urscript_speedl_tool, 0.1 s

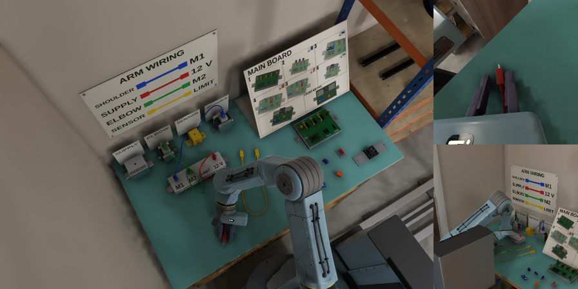R 2 1291 188, -12 58 -81, -99 0 14, 26. Base. Camera 1306, -1 93 38, 100 1 0

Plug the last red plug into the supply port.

speedl(in_tool([0.000, 0.000, 0.000, 0.00, 0.00, 0.00]), a=5)
rq_move(255)
set_base([0.000, 0.000, 0.00])
